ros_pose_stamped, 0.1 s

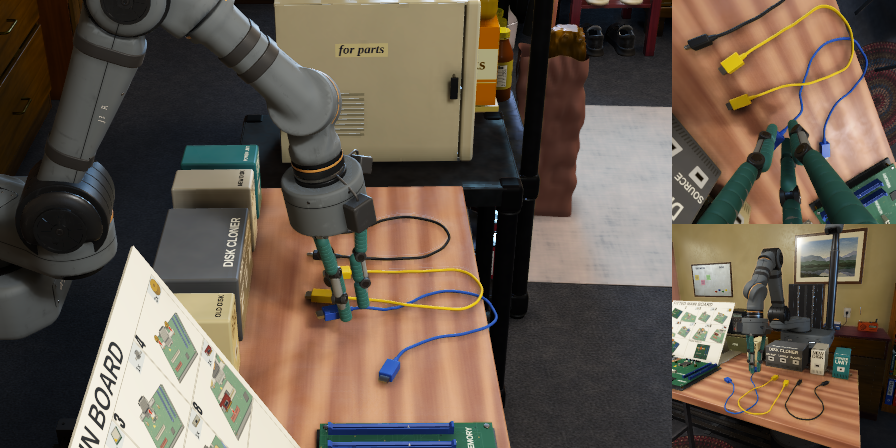R 534 -40 898, 16 4 -99, 96 23 17, 21. Camera 543 -1189 1727, -2 85 -52, 100 1 -2
pose: {position: {x: 0.5343, y: -0.0399, z: 0.8982}, orientation: {x: 0.617, y: 0.783, z: 0.065, w: 0.052}}
gripper: {position: 0.0210}

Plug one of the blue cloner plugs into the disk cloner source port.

pose: {position: {x: 0.5002, y: -0.0351, z: 0.9032}, orientation: {x: 0.661, y: 0.747, z: 0.058, w: 0.054}}
gripper: {position: 0.0004}
